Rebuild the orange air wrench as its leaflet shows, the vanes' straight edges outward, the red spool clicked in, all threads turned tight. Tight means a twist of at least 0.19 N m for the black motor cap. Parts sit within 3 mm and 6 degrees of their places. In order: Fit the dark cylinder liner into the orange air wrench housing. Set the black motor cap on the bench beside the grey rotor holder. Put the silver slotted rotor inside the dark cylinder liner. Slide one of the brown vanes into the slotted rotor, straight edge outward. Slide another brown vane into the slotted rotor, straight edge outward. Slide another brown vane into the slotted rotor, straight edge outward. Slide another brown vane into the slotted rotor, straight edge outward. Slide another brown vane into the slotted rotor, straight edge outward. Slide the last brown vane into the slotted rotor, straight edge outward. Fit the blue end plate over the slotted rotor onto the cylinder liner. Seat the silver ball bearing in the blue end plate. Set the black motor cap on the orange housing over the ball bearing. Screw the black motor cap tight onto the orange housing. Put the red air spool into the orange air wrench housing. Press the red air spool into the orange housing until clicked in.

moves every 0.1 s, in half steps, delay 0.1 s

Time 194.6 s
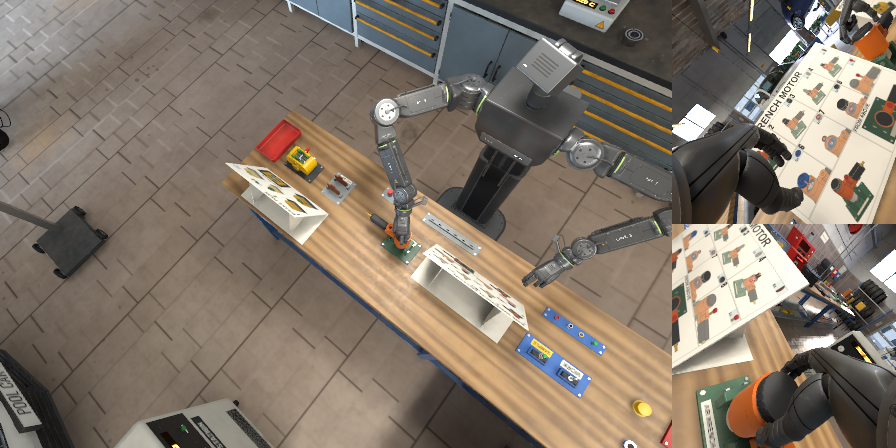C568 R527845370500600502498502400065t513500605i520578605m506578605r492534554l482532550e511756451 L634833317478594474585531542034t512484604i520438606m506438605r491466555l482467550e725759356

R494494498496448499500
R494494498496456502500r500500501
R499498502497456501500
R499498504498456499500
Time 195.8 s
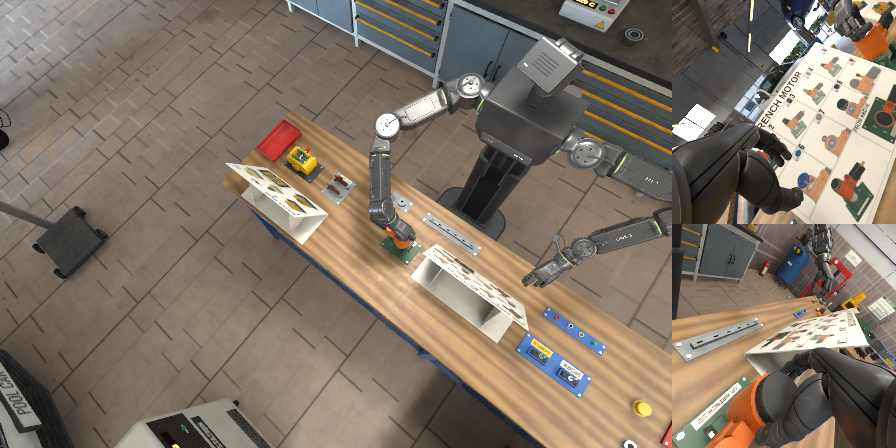C568 R525845370500600500594500467064t513501605i520577605m506577605r492534555l482533550e515777442 L634833317478594474585531542034t512484604i520438606m506438605r491466555l482467550e725759355

Rt500504500i500495500m500495500
R501496503502484501500t500504500i500495500m500495500
R499498504501520503500t500499500i500495500m500495500e492490509
R498498503501550503500t500502500i500499500m500499500
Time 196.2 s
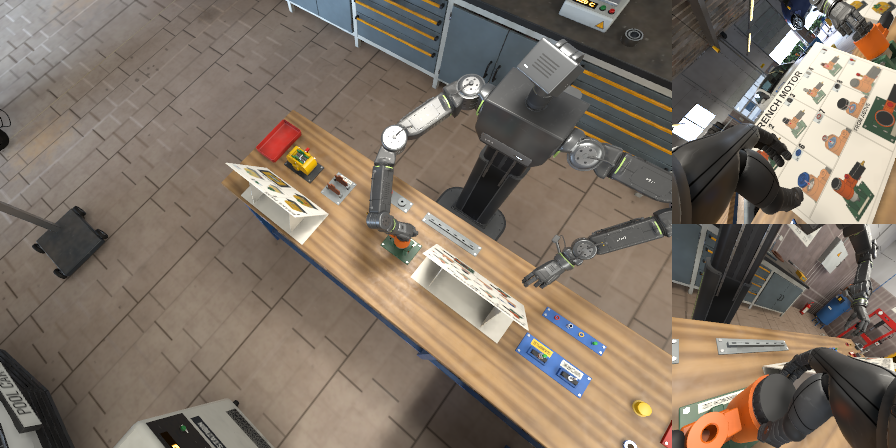C568 R526844370501600500600499494056t513503605i520572605m506572605r492534555l482533550e518777436 L634833317478594474585531542034t512484604i520438606m506438605r491466555l482467550e725759356

R497498505501584503500t501511500i499495500m500496500r500500499l500500499
R497500505502614501500t502520499i499492500m499492499r500500497l500500498e461472589
R497500505500636500500t502523498i499489499m499490498l501500498
R499500504498642499500i499487499m500488498l501500498e472426565
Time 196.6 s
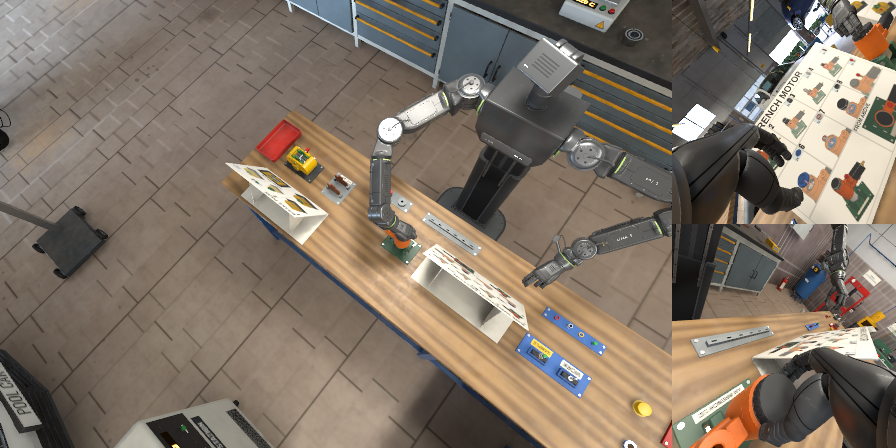C568 R526844370499600501590501457054t512505605i520572605m505572605r492534554l482533549e513774445 L634833317478594474585531542034t512484604i520438606m506438605r491466555l482467550e725759356

R499498504497614498500r500500498l501500498
R502498504497578498500r500500498
R502498504497550498500r500500498l500500498
R502500504498536499500
